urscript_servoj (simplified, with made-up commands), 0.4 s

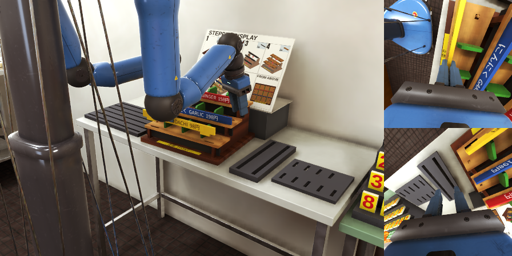R joints 9 -6 121 -5 -103 19, 425 -293 212, 20 -12 -97, 50 86 0, 31. L joints -34 11 88 0 -99 -61, 430 -20 127, 0 0 -100, 100 -9 0, 7. Torso joints 845. Base. Camera -677 -716 636, 81 44 -39, 48 -88 0
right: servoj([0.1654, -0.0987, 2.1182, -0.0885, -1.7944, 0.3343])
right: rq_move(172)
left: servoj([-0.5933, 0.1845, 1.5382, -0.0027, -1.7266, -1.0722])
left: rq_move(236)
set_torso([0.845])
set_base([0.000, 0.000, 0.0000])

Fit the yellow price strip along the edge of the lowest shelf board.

left: servoj([-0.6186, 0.2088, 1.4509, 0.0019, -1.6596, -1.0468])
left: rq_move(255)
set_base([0.000, 0.000, -0.0001])
